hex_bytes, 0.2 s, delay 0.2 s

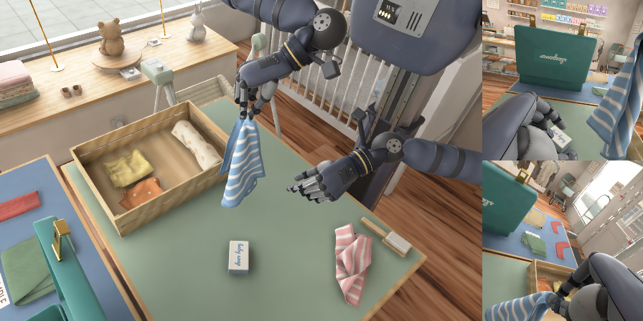R 27 442 557, -21 98 -4, -96 -21 -18, 0, tips 15 39 125, 16 53 126, 7 45 63, -10 43 56, -22 42 51. L 150 606 509, -73 64 25, 48 22 85, 19, tips 15 -23 124, 15 -71 126, 6 -43 74, -10 -40 66, -22 -39 60. Base. Camera 1604, 2 72 69, 100 -3 0

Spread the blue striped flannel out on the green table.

80380A8038017DE8A3FFF80080080080080080080080080080080080080080080085B81386983984A6DCCE3800800800800800800800800800800800800800800800800800800
